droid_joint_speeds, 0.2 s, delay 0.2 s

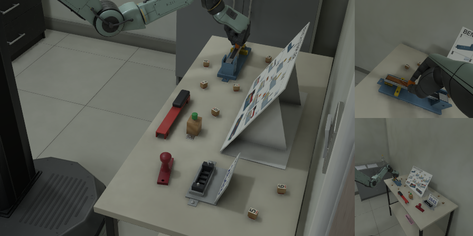R joints -36 37 70 -18 -70 51, 715 413 80, 7 25 -97, 99 -17 2, 1, tips 20 41 148, 22 70 150, 8 54 76, -13 52 67. Torso joints 619. Base. Camera 900 -1191 911, -20 78 -60, 96 26 2

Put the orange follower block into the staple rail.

[0.00, 0.00, -0.03, 0.00, 0.03, 0.01, 1.00, 0.000, 0.000, 0.000, 0.000, 0.000, 0.000, 0.000, 0.000, 0.000, 0.000, 0.000, 0.000, 0.000, 0.000, 0.000, 0.00]
